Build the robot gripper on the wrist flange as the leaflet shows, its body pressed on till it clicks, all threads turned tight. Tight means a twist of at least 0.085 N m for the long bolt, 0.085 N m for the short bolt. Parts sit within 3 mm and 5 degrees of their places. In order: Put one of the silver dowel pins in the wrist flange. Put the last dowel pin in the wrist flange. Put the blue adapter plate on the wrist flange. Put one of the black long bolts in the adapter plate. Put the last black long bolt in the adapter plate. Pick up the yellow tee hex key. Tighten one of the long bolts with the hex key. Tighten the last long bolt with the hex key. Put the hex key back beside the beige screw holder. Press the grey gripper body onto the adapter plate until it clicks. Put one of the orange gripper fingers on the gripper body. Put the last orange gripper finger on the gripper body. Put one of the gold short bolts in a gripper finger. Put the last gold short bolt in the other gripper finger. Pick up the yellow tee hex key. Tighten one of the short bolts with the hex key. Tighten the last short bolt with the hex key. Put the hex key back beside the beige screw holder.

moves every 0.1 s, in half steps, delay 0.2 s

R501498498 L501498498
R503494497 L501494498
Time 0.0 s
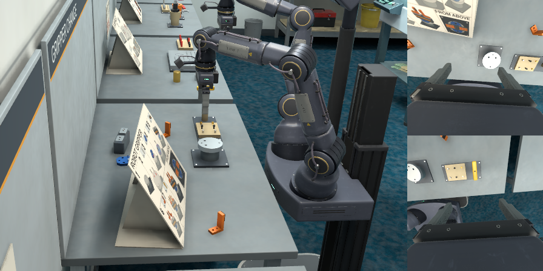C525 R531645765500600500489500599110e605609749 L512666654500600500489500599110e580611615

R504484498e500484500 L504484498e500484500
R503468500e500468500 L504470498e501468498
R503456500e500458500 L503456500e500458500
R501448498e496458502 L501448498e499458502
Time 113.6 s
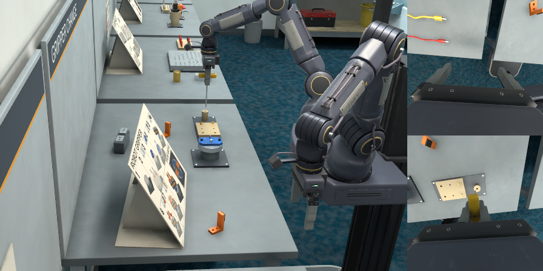C525 R517685763500600500491500600017e581591733 L575680520500600500489500599110e622582569

hold
hold
hold
hold
hold
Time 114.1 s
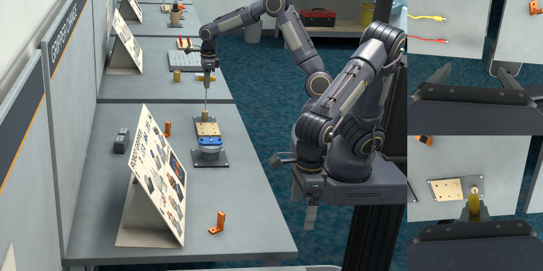C525 R517689764500600500489500599017e579592734 L575680520500600500489500599110e622582569

R503498497
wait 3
R502500501
R502502501
R502508501
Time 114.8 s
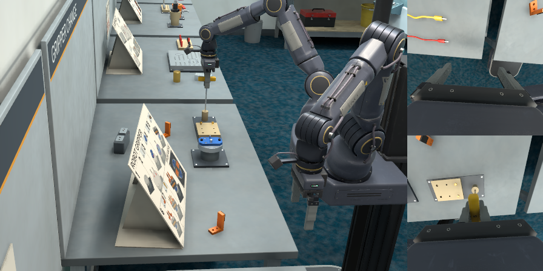C525 R517689764500600500489500599017e579592734 L575680520500600500489500599110e622582569

R503510500
R503506500
hold
hold
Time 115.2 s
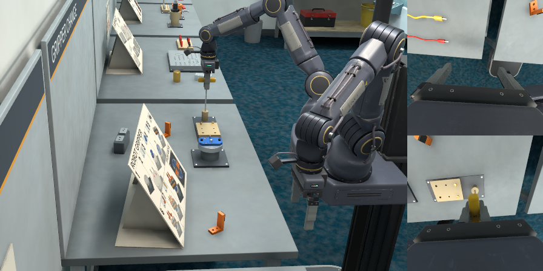C525 R517690764500600500489500599017e578593735 L575680520500600500489500599110e622582569

R500510500
R500522500
R502528501
R503526500
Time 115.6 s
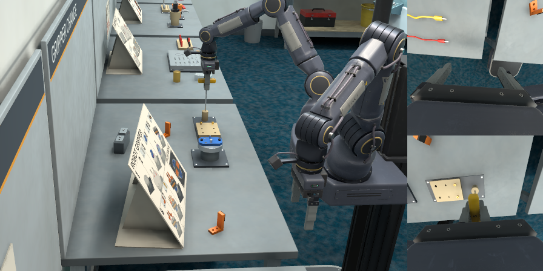C525 R517692764500600500489500599017e578593735 L575680520500600500489500599110e622582569

R503524500
R503522500500500500511
hold
hold
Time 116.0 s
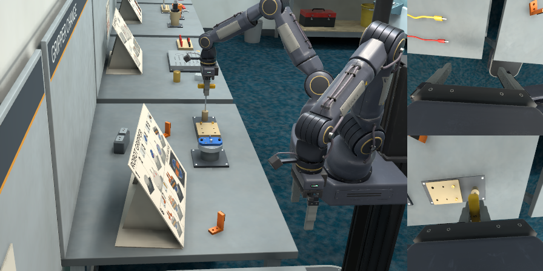C525 R517698764500600500489500599017e575595735 L575680520500600500489500599110e622582569

R502498501
hold
hold
hold
hold
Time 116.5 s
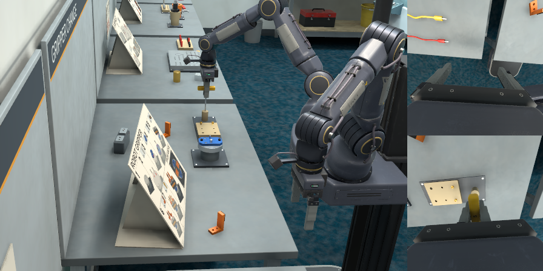C525 R517699764500600500489500599017e575596736 L575680520500600500489500599110e622582569

hold
hold
hold
hold
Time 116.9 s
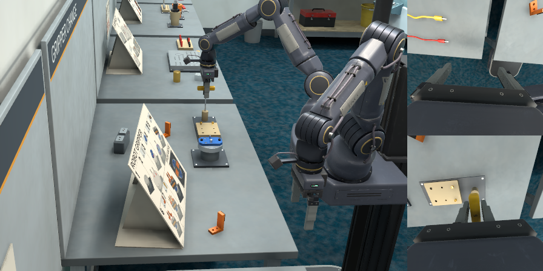C525 R517699764500600500489500599028e575596736 L575680520500600500489500599110e622582569

hold
R503478500
R503454500
R503430500
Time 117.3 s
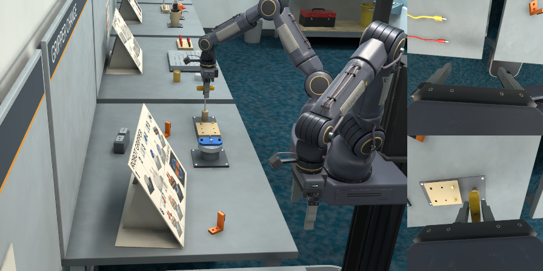C525 R517699764500600500489500599028e575596736 L575680520500600500489500599110e622582569

R501418498
R501430498
R502454501
R502476501
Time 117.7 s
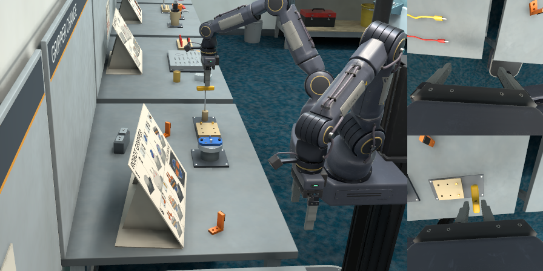C525 R517684764500600500489500599028e580591734 L575680520500600500489500599110e622582569

hold
hold
hold
B504500500
B515500500
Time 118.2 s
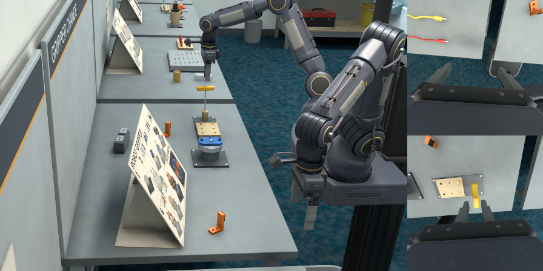C525 R517680764500600500489500599028e582590734 L575680520500600500489500599110e622582569

B530501500
B544501500
B553501500
B554501500
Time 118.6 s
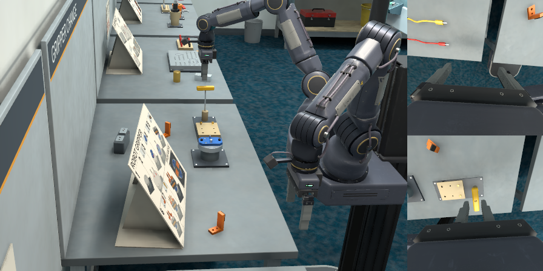C525 R511679763500600500489500599028e576590733 L570679520500600500489500599110e616582568

B551501500
B543501500
B530501500
B514501500
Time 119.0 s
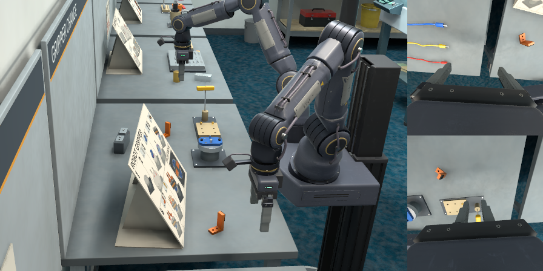C525 R487680760500600500489500599028e553590730 L546680516500600500489500599110e593582565

hold
hold
hold
hold
